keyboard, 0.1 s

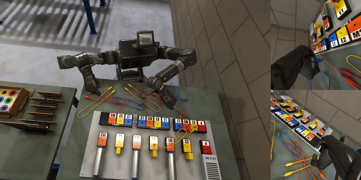R -172 757 395, 25 97 6, 20 1 -98, 12, tips 17 28 107, 18 67 108, 6 43 75, -10 40 66, -21 39 59. L 292 772 327, 52 81 27, -46 0 89, 1, tips 18 -35 106, 19 -58 108, 7 -45 63, -10 -43 56, -22 -42 51. Base. Camera 1742, 7 88 47, 100 -8 0

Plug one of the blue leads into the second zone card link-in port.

L> r3 s13 i1 e3 l2 x1
